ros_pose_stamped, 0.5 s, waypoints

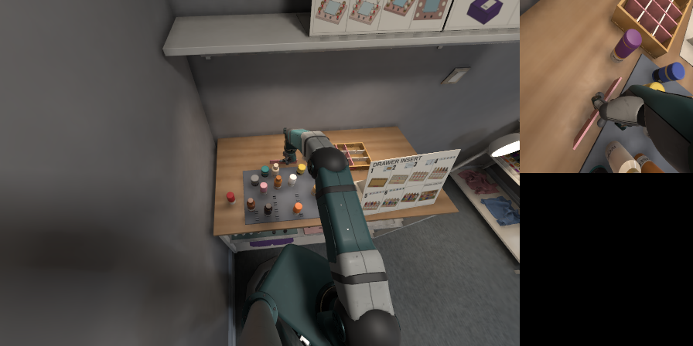R 536 448 41, -31 52 -80, 40 -69 -60, 0, tips 55 71 97, 21 43 118, 5 40 64. Base. Head 35 58. Camera -4 213 850, 43 30 -85, 58 -82 0
pose: {position: {x: 0.5364, y: 0.4480, z: 0.0412}, orientation: {x: -0.916, y: -0.248, z: 0.084, w: 0.305}}
gripper: {position: 0.0000}
thumb: {thumb_x: 0.0546, thumb_y: 0.0714, thumb_z: 0.0966}
index: {index_x: 0.0207, index_y: 0.0432, index_z: 0.1181}
middle: {middle_x: 0.0054, middle_y: 0.0402, middle_z: 0.0644}
base: {forward: 0.0000, left: 0.0000, turn_left: 0.000}
head: {pan: 0.615, tilt: 1.014}

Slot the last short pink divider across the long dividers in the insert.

pose: {position: {x: 0.5394, y: 0.4503, z: 0.0236}, orientation: {x: -0.916, y: -0.247, z: 0.084, w: 0.306}}
gripper: {position: 0.0004}
thumb: {thumb_x: 0.0530, thumb_y: 0.0725, thumb_z: 0.0965}
index: {index_x: 0.0207, index_y: 0.0430, index_z: 0.1180}
middle: {middle_x: 0.0054, middle_y: 0.0400, middle_z: 0.0648}
